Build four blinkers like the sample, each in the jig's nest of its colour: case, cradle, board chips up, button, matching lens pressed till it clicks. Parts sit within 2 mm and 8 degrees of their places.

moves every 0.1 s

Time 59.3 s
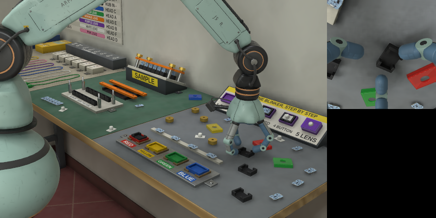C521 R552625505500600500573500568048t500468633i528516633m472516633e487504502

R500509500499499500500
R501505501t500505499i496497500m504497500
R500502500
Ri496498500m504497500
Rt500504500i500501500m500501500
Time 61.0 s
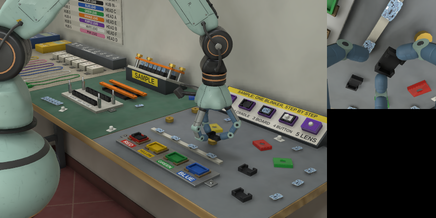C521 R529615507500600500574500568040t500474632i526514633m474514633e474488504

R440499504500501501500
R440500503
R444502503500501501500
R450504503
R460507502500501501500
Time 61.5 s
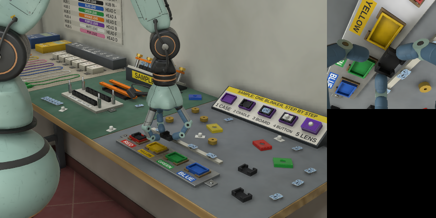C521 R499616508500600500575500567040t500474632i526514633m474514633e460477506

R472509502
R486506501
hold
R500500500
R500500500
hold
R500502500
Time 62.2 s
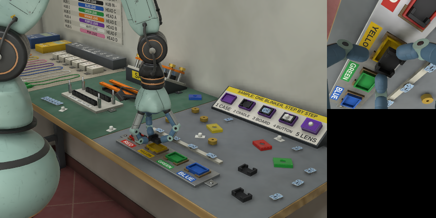C521 R494618509500600500575500566040t500474632i526514633m474514633e459476507

R500505500500501500500
R500506500
R500506500
R500506500
R500505500
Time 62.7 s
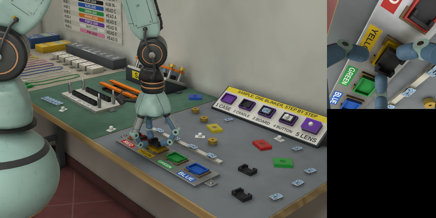C521 R494621509500600500576500565040t500474632i526514633m474514633e461478507

R500504500
R500504500
R500504500
R500504500
hold
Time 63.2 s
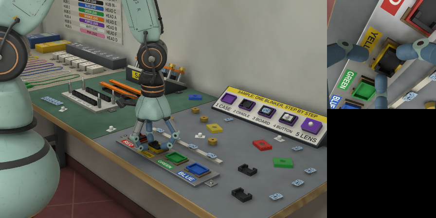C521 R494624509500600500576501565040t500474632i526514633m474514633e463479508

hold
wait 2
Rt500499500i498500499m502500499
Rt500496500i500501499m500501499
Rt500495500i502502500m498501500
Rm498502500
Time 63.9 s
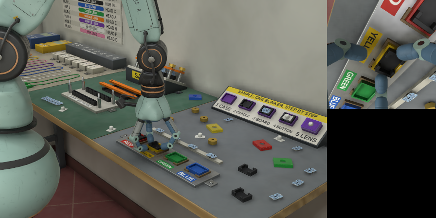C521 R494624509500600500576500565043t500471633i526514632m474515632e463479508

hold
Rt500499500m499501500
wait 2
R499493500
R501486499t500499501m499500501
R510481495
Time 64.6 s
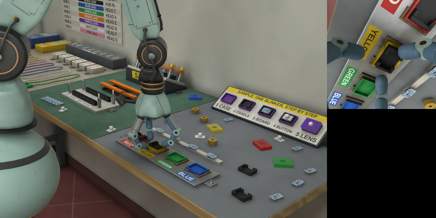C521 R494621509500600500576500566047t500469633i527516633m472516633e461477507

R521482490
R535489484
R546496480500499500500
R554500477
R558501475500499500500
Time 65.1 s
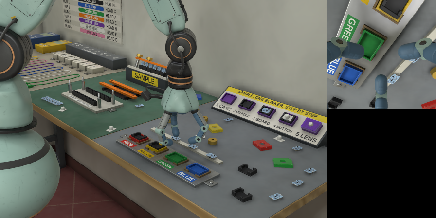C521 R514615500499600500575500566048t500468633i527516633m471516634e466480501

R558501474500498499500
R557500474
R555502476500499499500
R551504478
R540508482499499499500
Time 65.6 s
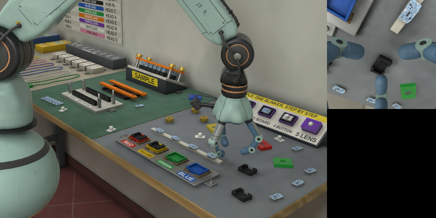C521 R544616486499600501573500568048t500468633i527516633m471516634e481494494

R527509488
R514506494
hold
R500501500
hold
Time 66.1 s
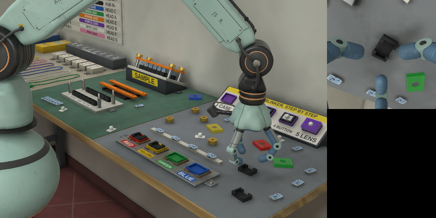C521 R551619483500600500573500568048t500468633i527516633m471516634e486500492

hold
hold
R496507497
R493515494500501500500
R495517495500502500500
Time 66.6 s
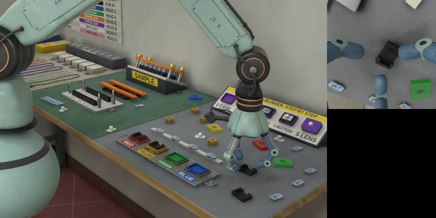C521 R549623481500600500574500568048t500468633i527516633m471516634e486501491

R498514499
R500509501
R501505501t500504499i495498500m504498499
R500502500
Ri495497500m504498499
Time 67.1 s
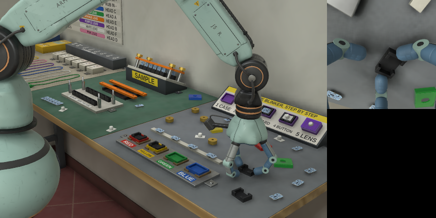C521 R549627481500600500574500567042t500471633i525514633m473515633e488503491

Rt500504500i500500499m501500500
Rt500503500i498499499m503499499
hold
Rt500501499i497499499
R500499500
R500493500
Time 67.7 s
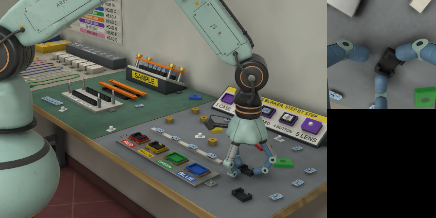C521 R549627481500600500574500567040t500475632i525513633m474514633e488503491

R498485500
R490478502
R481474506
R466480511500501500500
R454490514500502500500
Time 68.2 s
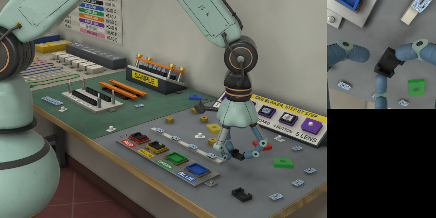C521 R541616484501600500574500567040t500475632i525513633m474514633e479492493

R449496515501502501500
R448498515501502501500
R448501515500502501500
R450503515500502501500
R461507511
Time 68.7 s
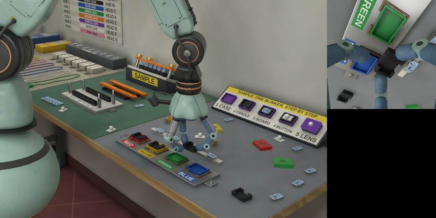C521 R513616492501600500577500564040t500475632i525513633m474514633e466480498

R474509507500501501500
R487507504
R496502502
R500500500
hold
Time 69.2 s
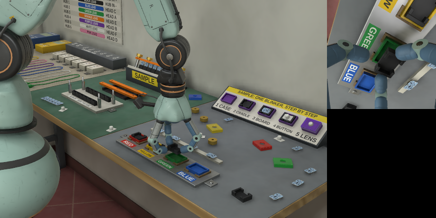C521 R506618494500600500578500563040t500475632i525513633m474514633e465479499

hold
hold
R500502500
R500505500
R500506500
R500506500
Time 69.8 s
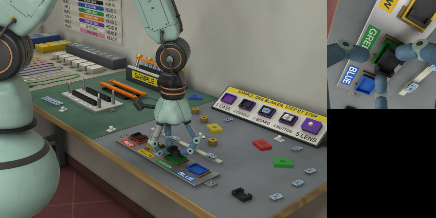C521 R506620494500600500578500563040t500475632i525513633m474514633e466480499

R500505500
R500505500
R500504500
R500504500
R500504500
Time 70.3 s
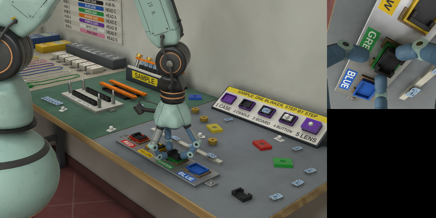C521 R506623494500600500578500563040t500475632i525513633m474514633e468482499

R500504500
hold
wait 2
Rt500499500i498500499
Rt500497500i499501499m501500499
Rt500495501i502502500m500501500
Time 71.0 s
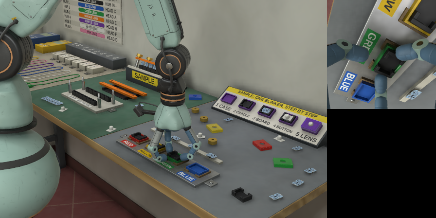C521 R506624494500600500578500563041t500473632i525514633m474514633e469482499

Rt500495501m499502500
Ri502502500
Rt500498500
hold
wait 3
R500493500
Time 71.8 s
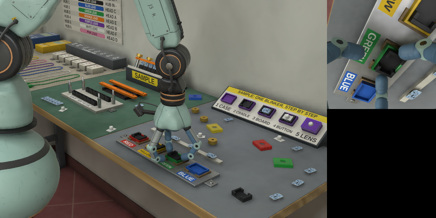C521 R506624494500600500578500563047t500469633i527516633m473516633e469482499

R501485498t500499501i501500501m499500501
R507481491
R516483483500501500500m499500500
R529490470500502500500
R540496459500503500500
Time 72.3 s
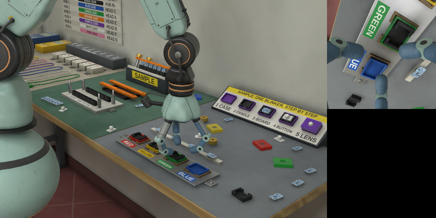C521 R513616486500600500578500562049t500468633i528516634m472516633e466480495

R544500454500504500500
R545501453500504500500
R544502454499503499500
R542504456499503499500
R534508464499503499500
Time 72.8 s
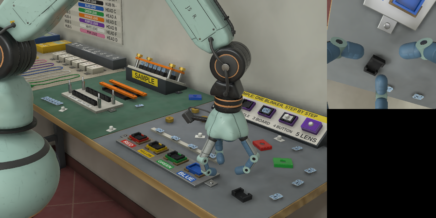C521 R536616462500600500582500557049t500468633i528516634m472516633e479492482

R523510476
R511507489500501499500
hold
hold
hold
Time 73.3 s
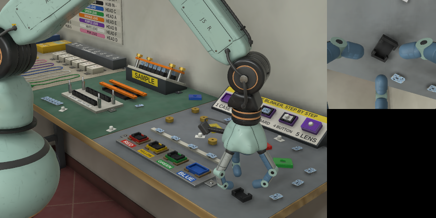C521 R543619455500600500583500555049t500468633i528516634m472516633e483497478

R496508497499501500500
R493515495500502500500
R494517496
R497514499
R500509500
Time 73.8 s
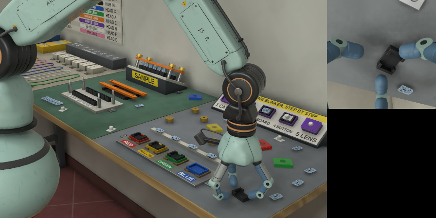C521 R540625454500600500584500554049t500468633i528516634m472516633e485500476

R501505501t500505499i496498499m504498499
hold
hold
R499500499t500503500i499500500m501500500
Rt500503499i497499499m502499499
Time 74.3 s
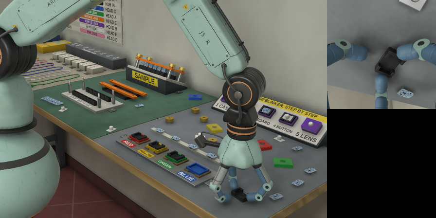C521 R541627454500600500584500554042t500473633i526515633m474515633e485501476

R500500500
hold
Ri498499499
hold
R500495500
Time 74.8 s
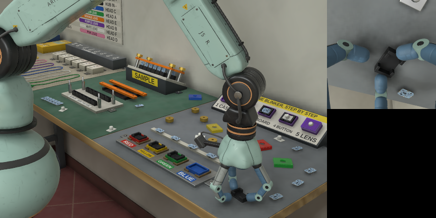C521 R541627454500600500584500554040t500475632i525514633m474514632e485501476

R500487500
R495479505
R489473512500498500500
R480478523499496500500
R471488534500495501500
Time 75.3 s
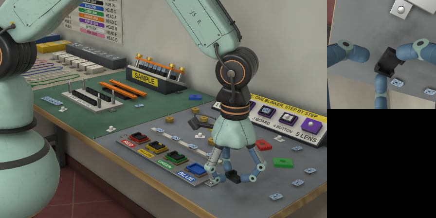C521 R536616459501600500583499556040t500475632i525514633m474514632e478491481

R465496540500494501500
R464501541500494500500
R471505533500495500500
R479508524500496501500
R489507513
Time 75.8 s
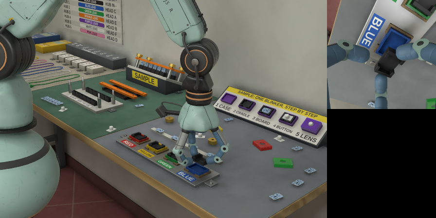C521 R520617478500600499577500564040t500475632i525514633m474514632e471483491

hold
hold
R500500499501500500500
hold
R500502500
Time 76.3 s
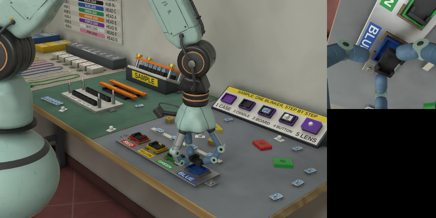C521 R519618479500600500577500564040t500475632i525514633m474514632e471484491

R500504501
R500505501
R500506500500501500500
R500506500
R500505500
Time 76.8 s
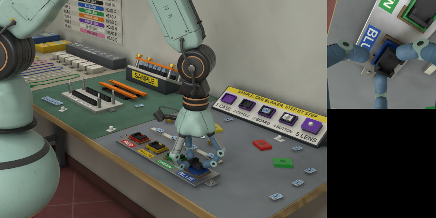C521 R519621479500600500577500563040t500475632i525514633m474514632e473485491

R500504500
R500504500
R500504500
R499504500
R499504500
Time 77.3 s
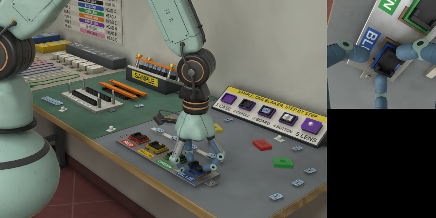C521 R519623479500600500577500563040t500475632i525514633m474514632e474486491

hold
hold
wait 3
Rt500499500i499500499m501500499
Rt500496501i501501500m500501500
Rt500494501i502502500m499502500
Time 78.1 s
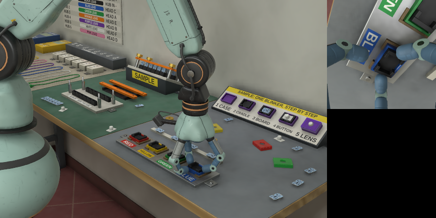C521 R518624479500600500577500563042t500473632i526514632m474514632e474487491

hold
Rt500497500m499501500
hold
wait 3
R500493500
R500485501500499500500t500504500i495498500m504497500
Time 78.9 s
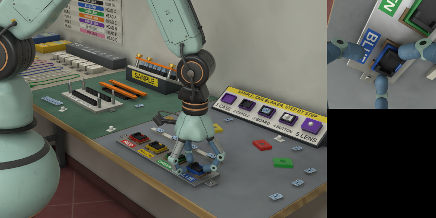C521 R518623479500600500577500563047t500469632i527516633m473516632e474486491

R499481506500494500500
R497482512500488500500i496498500
R496488521500481500500t500505500i496497500m504498500
R495496527500475500500t500505500i496497500m504498500
R495500531500471500500t500501500i499499500m501500500
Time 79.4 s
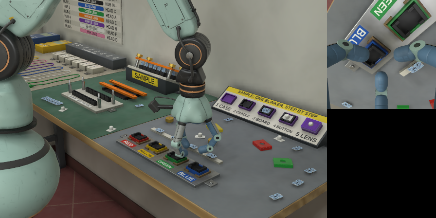C521 R517615487500600500557500582033t500476632i521512633m479512632e468481496

R494500533500468501500t500500499i498499499m502499499
R494500534500467500500t500501500i499500500m501499500
R494500534501468500500t500501500i498499499m502499499
R494500535501468500500i498499499
R494500534500468500500i500500501m500500501
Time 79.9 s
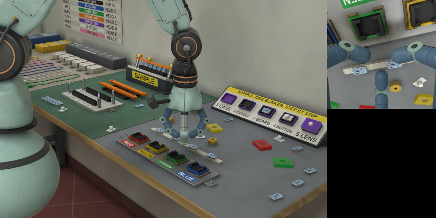C521 R514615506500600500501500600029t500477632i519511632m481511632e465480504

R493500535500467500500t500501500i499499500m501499500
R493500534500468500500
R494501532501470500500i501500500m500500501
R495503529501473501500
R496506523500478501500
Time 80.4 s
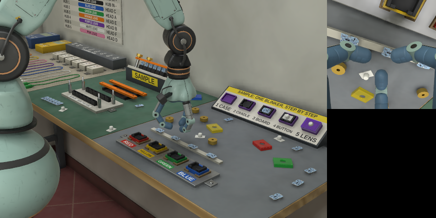C521 R510616523500600500446500584029t500477632i519511632m481511633e463481512

R497507516500485500500
R499505509501492500500
hold
hold
hold
